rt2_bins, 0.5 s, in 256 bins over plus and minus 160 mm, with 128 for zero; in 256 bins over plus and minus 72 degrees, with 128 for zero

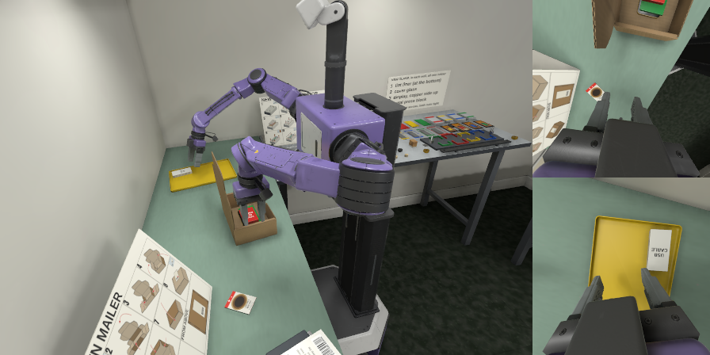R 568 -479 897, 34 13 -93, 40 -92 1, 69. L 377 195 1011, 3 0 -100, -99 -11 -3, 40. Base. Camera 450 881 1555, -15 -85 -51, -97 22 -7

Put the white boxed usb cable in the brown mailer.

0 174 85 121 131 125 110 68 128 128 128 128 128 128 147 128 128 128
